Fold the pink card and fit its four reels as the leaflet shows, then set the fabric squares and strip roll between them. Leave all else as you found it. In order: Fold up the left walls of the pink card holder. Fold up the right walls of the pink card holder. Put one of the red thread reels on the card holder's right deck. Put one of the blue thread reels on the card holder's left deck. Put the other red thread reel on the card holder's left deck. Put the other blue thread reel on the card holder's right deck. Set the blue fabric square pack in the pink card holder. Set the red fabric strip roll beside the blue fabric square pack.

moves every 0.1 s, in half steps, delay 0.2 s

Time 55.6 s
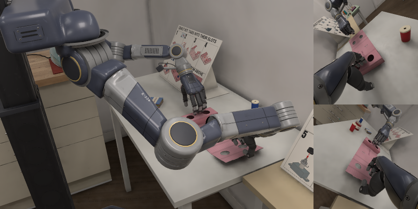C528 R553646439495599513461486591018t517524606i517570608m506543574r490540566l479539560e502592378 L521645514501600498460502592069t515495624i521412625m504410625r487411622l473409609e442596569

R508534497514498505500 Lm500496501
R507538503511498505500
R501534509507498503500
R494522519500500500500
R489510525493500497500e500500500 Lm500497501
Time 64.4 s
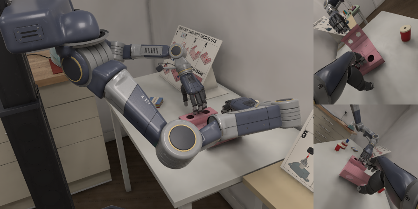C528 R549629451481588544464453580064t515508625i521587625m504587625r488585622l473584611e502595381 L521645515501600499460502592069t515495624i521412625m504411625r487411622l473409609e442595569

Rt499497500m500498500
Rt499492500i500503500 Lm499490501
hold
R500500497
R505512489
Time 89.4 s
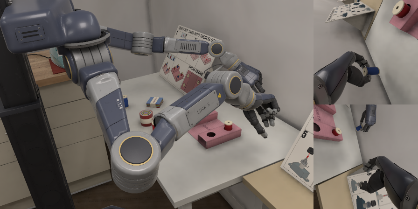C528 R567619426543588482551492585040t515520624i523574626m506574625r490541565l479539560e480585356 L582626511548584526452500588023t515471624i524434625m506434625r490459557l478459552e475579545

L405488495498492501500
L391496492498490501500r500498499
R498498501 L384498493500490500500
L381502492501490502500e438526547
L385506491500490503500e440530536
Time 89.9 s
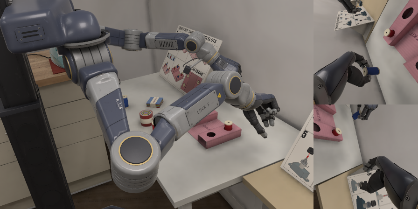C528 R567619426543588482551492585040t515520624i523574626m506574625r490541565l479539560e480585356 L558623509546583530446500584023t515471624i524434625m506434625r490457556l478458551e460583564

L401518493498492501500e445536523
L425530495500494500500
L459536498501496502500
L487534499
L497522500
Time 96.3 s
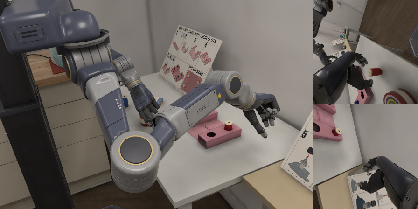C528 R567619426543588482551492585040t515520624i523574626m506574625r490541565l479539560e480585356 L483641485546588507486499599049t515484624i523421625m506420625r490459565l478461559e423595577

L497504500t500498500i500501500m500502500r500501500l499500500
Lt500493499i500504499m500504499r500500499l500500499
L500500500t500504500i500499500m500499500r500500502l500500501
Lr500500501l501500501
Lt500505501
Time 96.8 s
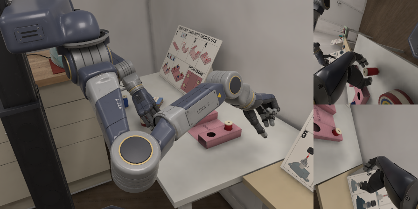C528 R567619426543588482551492585040t515520624i523574626m506574625r490541565l479539560e480585356 L483644486546588507486499599038t515478624i523425625m506425625r490460565l478461559e422596576

Lt500497500i500504500m500504500
Lt500488500i500512500m500511500
Lt500488500i500512500m500511500
Lt500496500i500505500m500504500
Lt500497499i500501499m500501499r500500499l500500499
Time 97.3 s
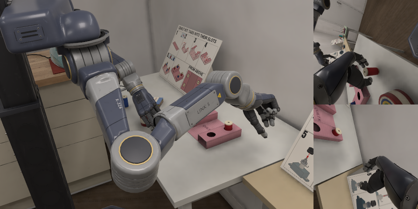C528 R567619426543588482551492585040t515520624i523574626m506574625r490541565l479539560e480585356 L483644486546588507486499599030t515475624i523431626m506431625r490460566l479461560e422596576

Lt501492498i500503499m500502499r500500497l500500497
Lt501487496i499506498m500505498
Lt501489497r500500497l501500497
Lt501489497i499508498m500506498r500500497l501499497
hold
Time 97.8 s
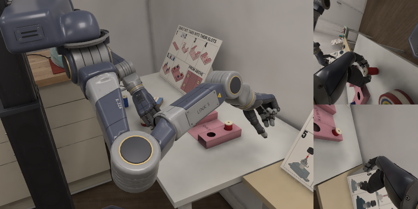C528 R567619426543588482551492585040t515520624i523574626m506574625r490541565l479539560e480585356 L483644486546588507486499599023t515471623i524433625m506433624r490460563l479461557e422596576

Lr500500497l500500498
L497494500l500500498
L497466500i499507498r500499497l500500498
L498434501
L501422502l500499498
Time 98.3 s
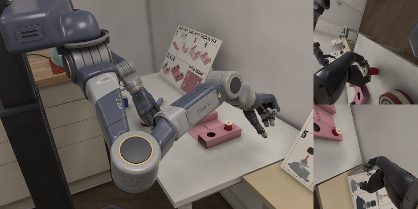C528 R567619426543588482551492585040t515520624i523574626m506574625r490541565l479539560e480585356 L483642486546588507486499599023t515471623i524434625m506434624r490460559l479460553e423595577

L511426505500498500500r499499499
L535444514500486500500
L560466526500476500500
L579486534499470498500r500499499l500499500
L589496537499466498500
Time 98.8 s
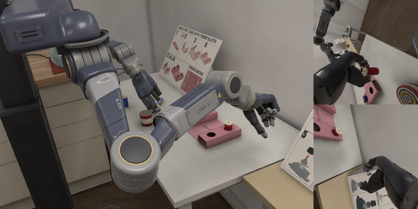C528 R567619426543588482551492585040t515520624i523574626m506574625r490541565l479539560e480585356 L489625488545589510479500598022t515471623i524434625m506434624r490458557l478459551e431590578

L591498538500466500500
L589502537502468499500
L570516529500474497500
L546532519500482497500
L521536509
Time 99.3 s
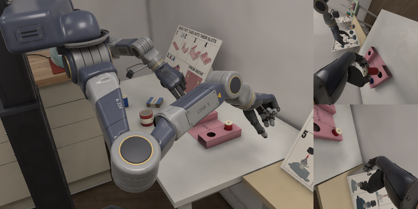C528 R567619426543588482551492585040t515520624i523574626m506574625r490541565l479539560e480585356 L513624498540589523451500587022t515471623i524434625m506434624r490458556l478458551e439593573

L504530505e493508497
L497518502500500500500
hold
L497502500
hold
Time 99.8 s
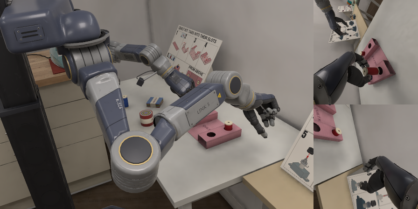C528 R567619426543588482551492585040t515520624i523574626m506574625r490541565l479539560e480585356 L518632500539588525446500584022t515471623i524434625m506434624r490458556l478458551e439595571

hold
L498498501
hold
L497506500
L496514498
L497518500
L497522500
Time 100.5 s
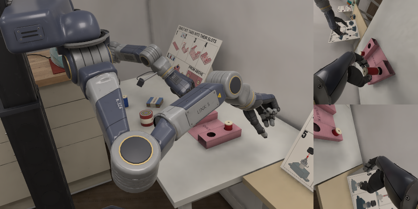C528 R567619426543588482551492585040t515520624i523574626m506574625r490541565l479539560e480585356 L518633500539588525446500584022t515471623i524434625m506434624r490458556l478458551e438596571

L498524501
L498526501
L497530502
L497528502
L498516501
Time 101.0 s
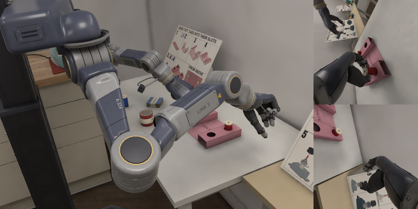C528 R567619426543588482551492585040t515520624i523574626m506574625r490541565l479539560e480585356 L518640500539589525446500584022t515471623i524434625m506434624r490458556l478458551e436599569

hold
hold
hold
Lt501494499i499503499m500503499
Lt500499500i500501500m500501500
Lt500501500i500499500m500498500
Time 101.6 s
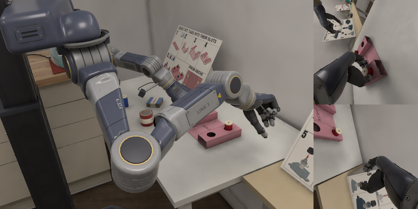C528 R567619426543588482551492585040t515520624i523574626m506574625r490541565l479539560e480585356 L518643500539588525446500584023t515471624i524434625m506434624r490458556l478458551e435600569

Lt500502500i500497500m500497500
Lt500503500i500496500m500496500
Lt500505500i500495500m500495500r500501502l500501501
Lt500505500i500496500r500501504l500500503
Lt500504500i500497500l500501503
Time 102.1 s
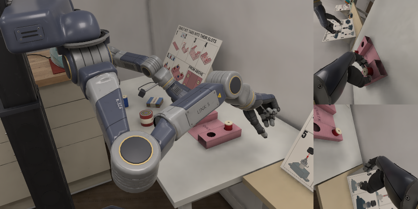C528 R567619426543588482551492585040t515520624i523574626m506574625r490541565l479539560e480585356 L518643500539588525446500584030t515475624i524430625m507430625r490458556l478458551e435600569

Lm500498500r500501506l501502506
Lr500501505
L498476501t500509501i500492501m500492501r500501505l500500503
L497432502r500500502l500500502
L489416508499494498500i500494500r500500501
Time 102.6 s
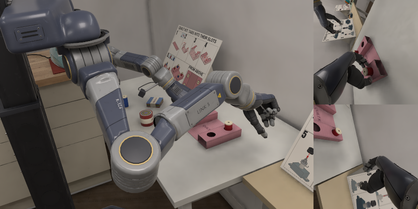C528 R567619426543588482551492585040t515520624i523574626m506574625r490541565l479539560e480585356 L518643500539588525446500584039t515480624i524426625m507426625r490460564l479461558e435599569

L478432521500484500500e501480514
L469458532500474500500e487496509
L465480537502468499500
L462492540502464499500
L459498542502462499500
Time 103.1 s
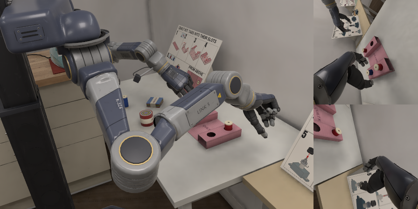C528 R567619426543588482551492585040t515520624i523574626m506574625r490541565l479539560e480585356 L513626506536588530435500576054t515488625i524419626m507419625r490460566l478461559e434597572

L458500545503462500500
L458500545501462502500
L458500545501462502500
L458500545503462500500
L458500545502464499500
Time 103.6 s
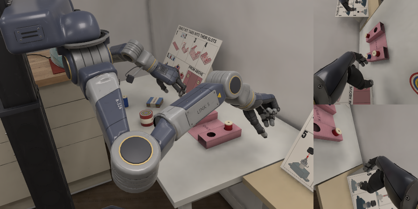C528 R567619426543588482551492585040t515520624i523574626m506574625r490541565l479539560e480585356 L502626518523588542412500548054t515488625i524419626m507419625r490460566l478461559e424604570

L458500545502464499500
L457500546503462500500e476506495
L458500545503462500500
L461500545501464502500
L463502544501464502500
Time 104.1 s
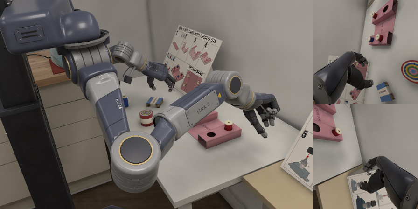C528 R567619426543588482551492585040t515520624i523574626m506574625r490541565l479539560e480585356 L490626531507587548401500514054t515488625i524419626m507419625r490460566l478461559e415607568

L464502543503464500500
L463504544502468499500
L460506554500478500500
L456510566
L457514563
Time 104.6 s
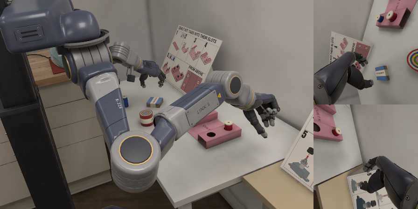C528 R567619426543588482551492585040t515520624i523574626m506574625r490541565l479539560e480585356 L479627543492587549402500483054t515488625i524419626m507419625r490460566l478461559e405607568

L465512550
L478508531
L491504514
hold
hold
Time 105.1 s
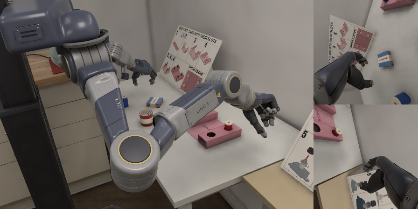C528 R567619426543588482551492585040t515520624i523574626m506574625r490541565l479539560e480585356 L471630556491587548402500481054t515488625i524419626m507419625r490460566l478461559e387598571

hold
B499500500
B490500500
B475500500
B461500500
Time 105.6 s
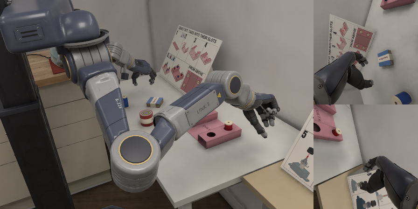C528 R567619426543588482551492585040t515520624i523574626m506574625r490541565l479539560e479585356 L470630556490587548402499481054t515488625i524419626m507419625r490460566l478461559e385598571

B454500500
L492496499502500499500 B455500499
B464500499
B479500500
hold
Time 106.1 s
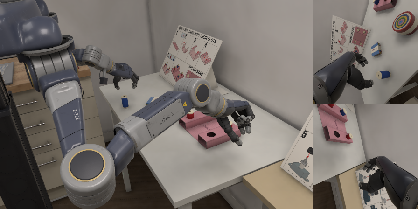C528 R544618416544588482551491585040t515520624i523574626m506574625r490541565l479539560e458585347 L448629547491587549402501481054t515488625i524419626m507419625r490460566l478461559e365598562

hold
hold
hold
hold
hold
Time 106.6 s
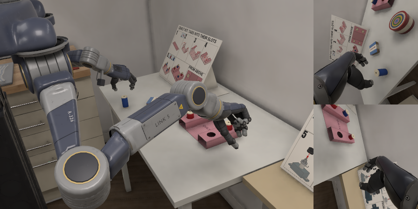C528 R545619417543588482551492585040t515520624i523574626m506574625r490541565l479539560e457585347 L449630547490587549402500481054t515488625i524419626m507419625r490460566l478461559e364598562

hold
hold
hold
hold
L497520502t500495500i500501500m500502500
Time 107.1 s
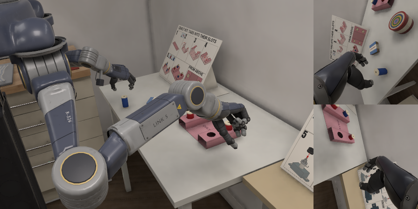C528 R544619416543588482551492585040t515520624i523574626m506574625r490541565l479539560e457585347 L448630547490587549402500481054t515488625i524419626m507419625r490460566l478461559e364598562

L496544508t501491499i499504500m500504499r500500499l501500499
L497552510t500498500i500501500m500501500r500500501l501500500
L497548507t500494499i500503500m500503500r500500499
L498536504t500501500m500502500r500500501l500500501
L498524504t500496500i500503500r500500499
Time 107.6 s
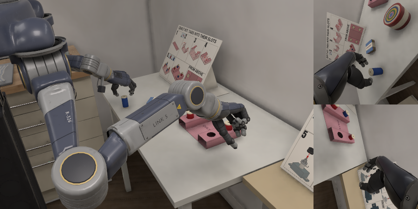C528 R544619416543588482551492585040t515520624i523574626m506574625r490541565l479539560e457585347 L448640548490587549402500481046t515482625i524421626m507422625r490460566l479461559e360597561

L498514501t500503500i500501500r500500501
Lt500502500
L497500500
hold
hold
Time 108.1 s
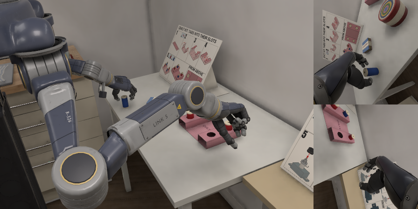C528 R544619416543588482551492585040t515520624i523574626m506574625r490541565l479539560e457585347 L447644549490587549402500481045t515483624i524423626m507423625r490460566l479461560e359597560

Lt500496500i500505500m500504500
Lt500488500i500512500m500512500
Li500513500
Lt500490500i500506500
Lt500501500i500502500m499500500
Lt501496498i499503499m500502499r500500499l500500499
Lt501490497i499506498m500505498r500500497l500500497
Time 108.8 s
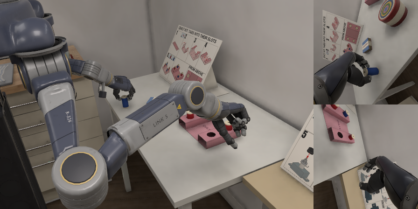C528 R544619416543588482551492585040t515520624i523574626m506574625r490541565l479539560e457585347 L447644549490587549402500481025t515473625i524434626m507433626r490460566l479461560e359597560

Lt501486496i499507498m500507498l501500497
Lr500500497
Lt501486497i499507498r500500497l501499498
Lt501487497r500500497l501500498
Lr500500497l500500498
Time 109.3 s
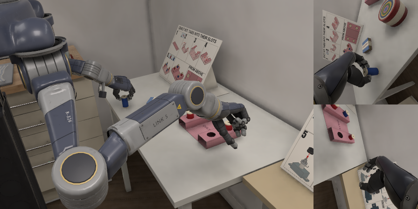C528 R544619416543588482551492585040t515520624i523574626m506574625r490541565l479539560e457585347 L447644549490587549402500481023t515472624i524435625m506434625r490460563l479461557e359597560

Lr500500497l500500498
L498492501
L498462501r500499497l500499498
L499430498
L504418492
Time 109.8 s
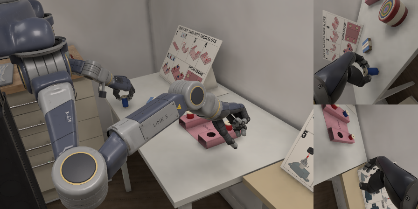C528 R544619416543588482551492585040t515520624i523574626m506574625r490541565l479539560e457585347 L447642549490587549402500481023t515472624i524435625m506434625r490460559l479460553e359597561

L513422483500504500500r499499499l500499499
L535448463500516500500
L557474442500528500500
L569490428500534500500m500507497r500498499
L574498422500536500500
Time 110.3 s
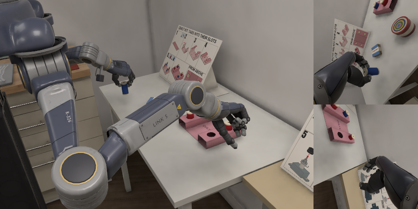C528 R544619416543588482551492585040t515520624i523574626m506574625r490541565l479539560e457585347 L453624543495587549401500489023t515472624i524435625m506434625r490459557l478459552e374600563

L576500421502538499500e598504499
L576498421502538499500e594496497
L575498423499536498500e587494491
L575500423499536498500e582490488
L575498423499536498500e581486486
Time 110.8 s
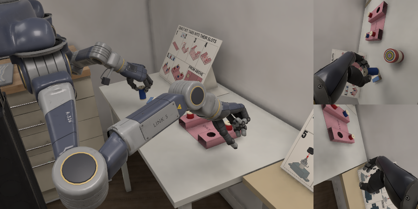C528 R544619416543588482551492585040t515520624i523574626m506574625r490541565l479539560e457585347 L475623522511587549403499524022t515472624i524435625m507435625r490457556l478458551e401601562

L575498423499536498500e577480484
L575498423499538498500
L577498425500538497500
L577500425500536497500
L578498427499536498500e566468472
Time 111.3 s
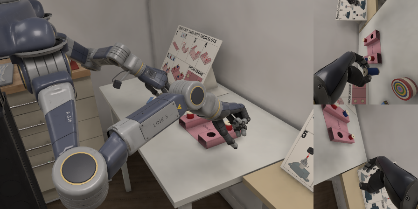C528 R544619416543588482551492585040t515520624i523574626m506574625r490541565l479539560e457585347 L497624500527587542417499555022t515472624i524435625m507435625r490457556l478458551e423596556

L578498427498538497500e563464472
L576498428498536497500
L576498428499536498500
L576498431499536498500
L563512444499530498500
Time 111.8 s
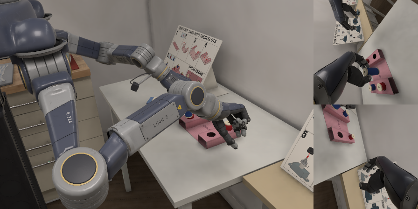C528 R544619416543588482551492585040t515520624i523574626m506574625r490541565l479539560e457585347 L519624478539587530440499580022t515472624i524435625m507435625r490457556l478458551e442587545

L546528462498522497500
L524534482
L506532498e500506493
L499520506e498502501
L497508507e498502501
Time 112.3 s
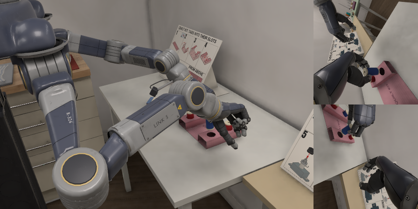C528 R544619416543588482551492585040t515520624i523574626m506574625r490541565l479539560e457585347 L532630465545587521457500590022t515472624i524435625m507435625r490457556l478458551e448586536

L498502504e499504498
Lt500487496
hold
hold
hold
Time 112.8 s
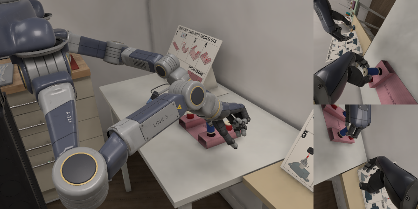C528 R544619416543588482551492585040t515520624i523574626m506574625r490541565l479539560e457585347 L532632466545587521457500590022t515472624i524435625m507435625r490457556l478458551e447586537

L496498501500502500500
hold
L497498502500500500500
hold
hold
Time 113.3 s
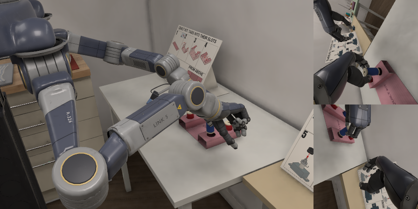C528 R544619416543588482551492585040t515520624i523574626m506574625r490541565l479539560e457585347 L532632466545587521458500591022t515472624i524435625m507435625r490457556l478458551e447586537

hold
L500506503
L500514503
L498518501
L498520501
L498524501
L498528501
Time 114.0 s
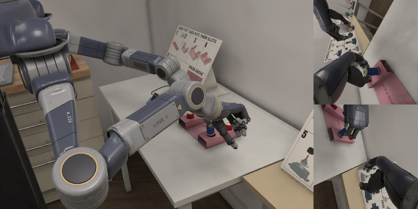C528 R544619416543588482551492585040t515520624i523574626m506574625r490541565l479539560e457585347 L532635466545587521458500591022t515472624i524435625m507435625r490457556l478458551e447588536

L498530501
L498528501
L498516501
hold
hold
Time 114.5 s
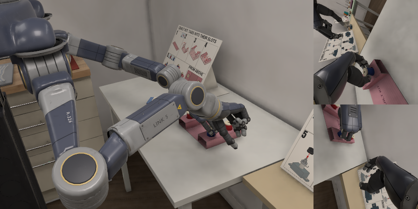C528 R544619416543588482551492585040t515520624i523574626m506574625r490541565l479539560e457585347 L533643467545587521458500591022t515472624i524436625m507435625r490457556l478458551e446591535

Lt500490498i499505499m500505499
Lt500497500i500502500m500502500
Lt500501500i500499500m500499500
Lt500502500i500498500m500498500
Lt500503500i500496500m500497500
Lt500504500i500496500m500496500
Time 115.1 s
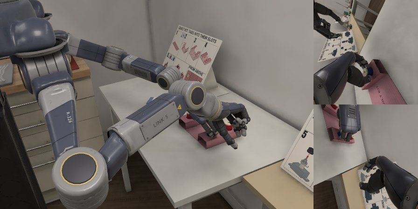C528 R544619416543588482551492585040t515520624i523574626m506574625r490541565l479539560e457585347 L533643467545587521458500591025t515474624i524435626m507434625r490457556l478458551e446591535

Lt500505500i500493500m500494500r500502504l500501502
Lr500501503l501502505
Lr500502507l500501504
Lt501501500r500500504
L498492501t501503500i500497500m500497500r500500504l500500502
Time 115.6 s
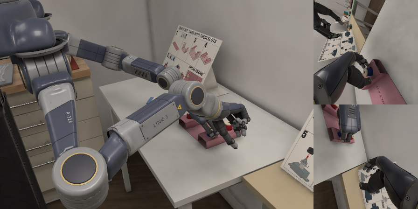C528 R544619416543588482551492585040t515520624i523574626m506574625r490541565l479539560e457585347 L533643467545587521458500591038t514480624i524427626m507427625r490458559l479460555e446591535

L497456502t500512500i500489500m500488500r500500502
L494420505500498500500t500519500i500481500m500481500r500500502l500500502e511464519
L480420524497492502500t500522500i500479500m500479500e502466533
L465440547495484504500r500501501l501500501
L451466569493476507500r500501501
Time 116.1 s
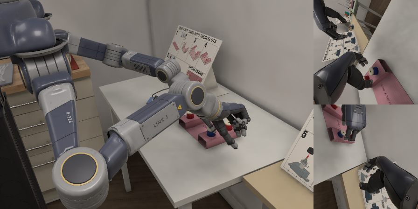C528 R544619416543588482551492585040t515520624i523574626m506574625r490541565l479539560e457585347 L532632467545587521457500590069t515494625i524411626m507411626r490459564l478460558e446586539

L442486584490470510500r500501501l501500501
L437498590490468510500l500501501
L435500591490468510500e428524554
L435500591490468510500e425520549
L436500593490468510500e422522542
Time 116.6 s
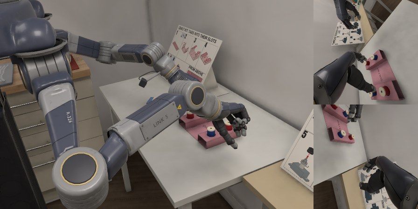C528 R544619416543588482551492585040t515520624i523574626m506574625r490541565l479539560e457585347 L517626488533591523436504576090t515506624i524401626m507401626r490460566l479461559e430591555

L436500593490468510500e419520534
L435500594491468511500e418518530
L435500594491468511500e416516524
L436502593490468510500e417514518
L441506589490468510500
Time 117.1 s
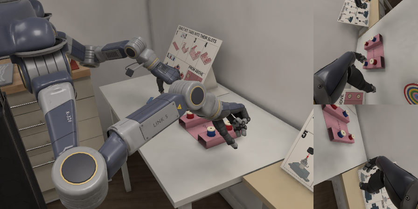C528 R544619416543588482551492585040t515520624i523574626m506574625r490541565l479539560e457585347 L500626514518596522416504553090t515506624i524401626m507401626r490460566l478461559e407597564

L446514586490470510500
L455524577493480507500
L463534569496490505500
L471546563e448508493
L479552557e455506493
